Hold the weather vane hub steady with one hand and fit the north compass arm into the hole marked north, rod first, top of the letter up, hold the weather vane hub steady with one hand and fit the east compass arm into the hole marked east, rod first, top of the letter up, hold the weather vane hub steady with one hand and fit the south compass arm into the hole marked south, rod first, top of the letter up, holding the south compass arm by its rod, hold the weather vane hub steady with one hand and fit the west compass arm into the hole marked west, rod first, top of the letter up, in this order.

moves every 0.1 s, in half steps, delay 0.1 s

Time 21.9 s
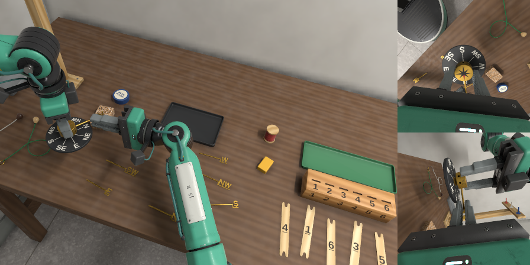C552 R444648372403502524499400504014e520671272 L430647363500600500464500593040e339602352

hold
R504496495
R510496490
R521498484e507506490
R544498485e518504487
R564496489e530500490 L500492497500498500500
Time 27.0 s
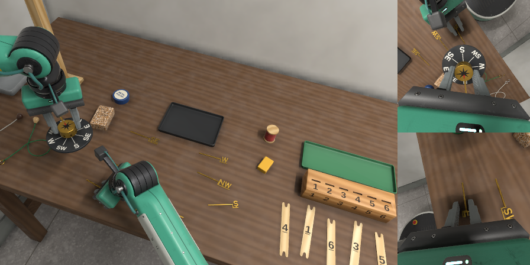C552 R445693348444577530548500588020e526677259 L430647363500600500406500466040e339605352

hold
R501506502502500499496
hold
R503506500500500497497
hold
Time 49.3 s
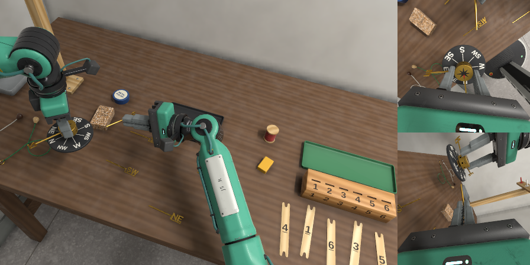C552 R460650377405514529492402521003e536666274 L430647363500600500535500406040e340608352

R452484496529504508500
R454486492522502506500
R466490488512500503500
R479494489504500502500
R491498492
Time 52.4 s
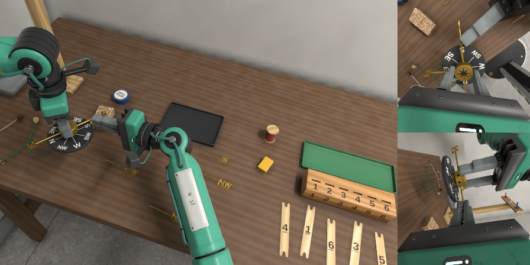C552 R444648372406503534498400504003e524672269 L430647363500600500535500406040e340608352

R494498492500500500500
R498498494
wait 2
R500496497
R502496496500500500511
hold
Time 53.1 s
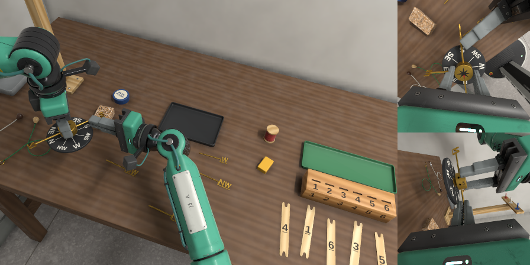C552 R444648372406503534498400504003e524673269 L430647363500600500535500406040e340608352

hold
R502498499
R503498498
R510498490
R522498483
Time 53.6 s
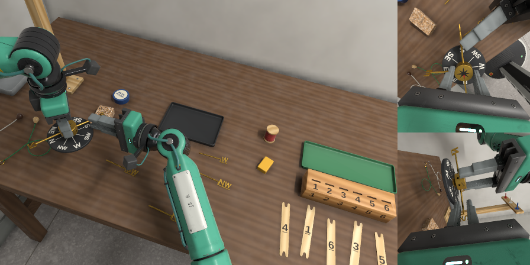C552 R444648371406503534498400504014e525673268 L430647363500600500535500406040e340608352

R545496483
R563496487 L500492497500496500500
R570498497494500499500 L500492497500482500500
R566500505488500497500 L500494497500462500500
R553502507479500496500 L500494497500442500500
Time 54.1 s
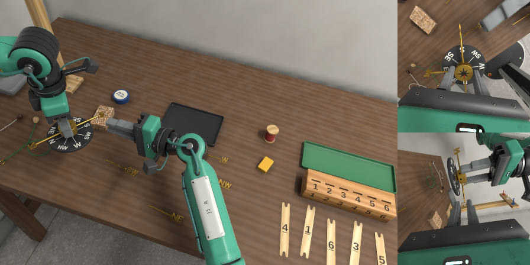C552 R458648369406505534497400507014e535671265 L430647363500600500545500410040e339608352

R539506505471502495522 L500494497501428502500
R535508503465504494500 L502494496501422502500e505498504
R540508503465504494500 L502494496502422499500
R542512503467504493500 L502492496502422499500
R544514505467506493500e527480512 L500492497500422500500
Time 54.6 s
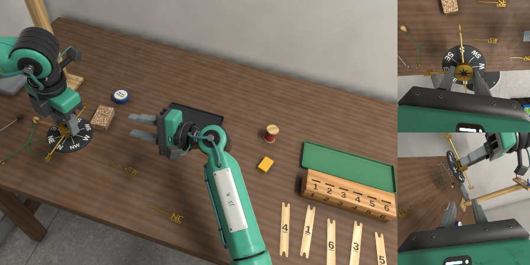C552 R470650371408520533493407537036e545665267 L430647363500600500592500461040e339609351

R548514504467508493500 L500494497500422500500
R551516504467508493500 L502494496501424502500
R554518504467510493500 L502494496501436502500
R555518506470510493500 L503494498500454500500
R556522505468510491500 L500492497500474500500
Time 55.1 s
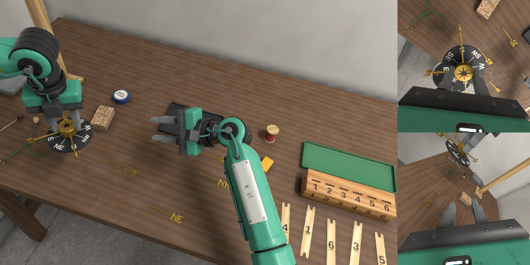C552 R483655373412536531492424565036e554659269 L431647363500600500596500528040e340611351

R555522503468512491500
R555524503468514491500 L500494497
R556524505470514493500
R556526505471514492500
R554526504470516490500
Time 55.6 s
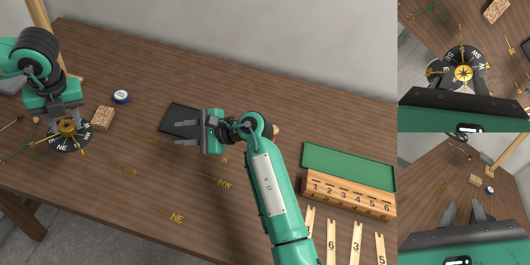C552 R499663375418550528497448585036e561653270 L431647363500600500594500535040e340611351

R552528503470516490500
R552528503471516492500
R550530503473518491500
R545530503472520489500
R542530503472520489500
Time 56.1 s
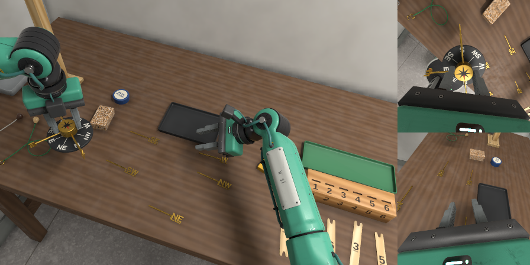C552 R513671376427564524509474596036e565647272 L431647363500600500594500535040e340611351

R541530501474520489500
R538530501476522488500
R533532500477520490500
R528536501482516493500
R524540499489510496500
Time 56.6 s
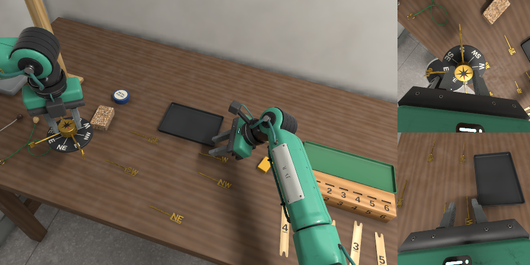C552 R523681377437575519526497596036e566644274 L431647363500600500594500535040e340611351

R516534498495504496500
R506524498
R502510499
R500500497
hold
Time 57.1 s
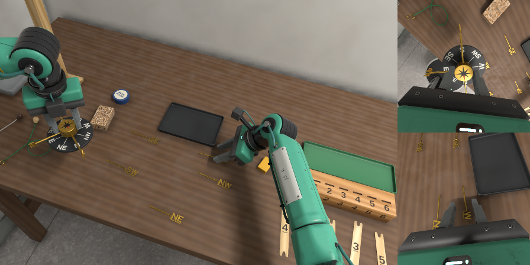C552 R526688378439577518529500596036e565645274 L431647363500600500594500535040e340611351

hold
R499506498500502500496e488508504
R499516498
R497520500502500499496
R499520498
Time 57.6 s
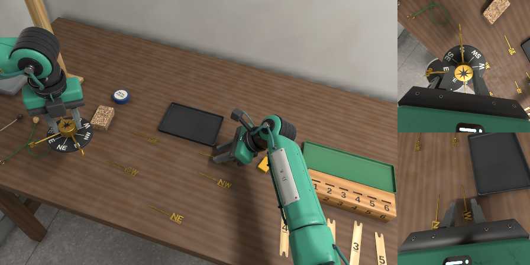C552 R526690378439577519530500595028e564647274 L431647363500600500594500535040e340611351

R500516497500500500496
R500510497
R500504497500502500496
hold
R500504497500500500496
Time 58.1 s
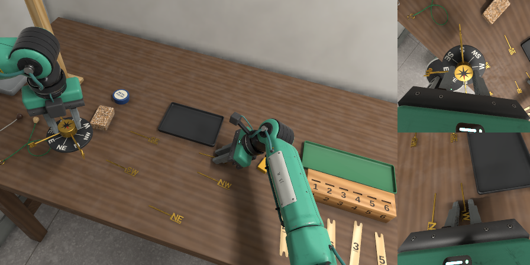C552 R526693378440577520530500595020e563647274 L430647363500600500594500535040e340611351

hold
R500504497500500500497
hold
R500504497499500498496
hold
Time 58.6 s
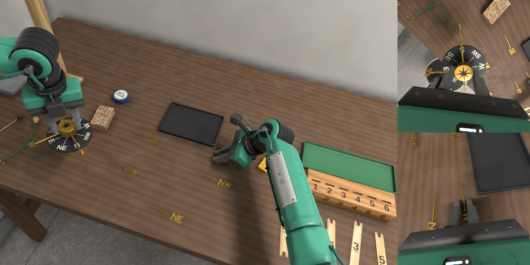C552 R526693378439577519530500595011e563647274 L430647363500600500594500535040e340611351

R500504497500500500497
hold
R499504496500500500497
hold
hold
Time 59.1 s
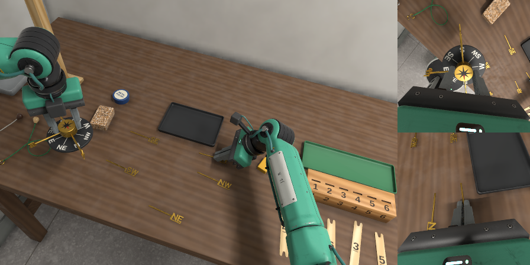C552 R526693378439577520530500595002e563647274 L431647363500600500594500535040e340611351

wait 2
R496490495499500498506
R490476497502500499500
R481458502508494504500
R471450502513486508500
R466454501519480508500
